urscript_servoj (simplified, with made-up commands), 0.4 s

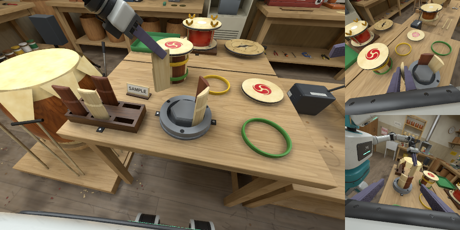R joints 13 79 17 101 -34 86 -64, 381 -291 277, 17 92 -36, 98 -12 16, 128. L joints 117 45 -99 97 -68 56 -4, 559 87 218, 39 -55 -74, -81 -58 0, 13. Torso joints 258. Base. Head 6 49. Camera 147 8 404, 65 6 -76, 10 -100 0
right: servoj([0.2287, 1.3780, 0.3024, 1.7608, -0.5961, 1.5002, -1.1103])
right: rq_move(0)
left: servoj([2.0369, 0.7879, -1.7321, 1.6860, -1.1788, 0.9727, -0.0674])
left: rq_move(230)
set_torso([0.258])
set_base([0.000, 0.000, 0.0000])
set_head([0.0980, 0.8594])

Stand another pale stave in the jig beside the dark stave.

left: servoj([1.9153, 0.6532, -1.6125, 1.4848, -1.0044, 1.0885, -0.4642])
left: rq_move(255)
set_base([0.000, 0.000, -0.0003])
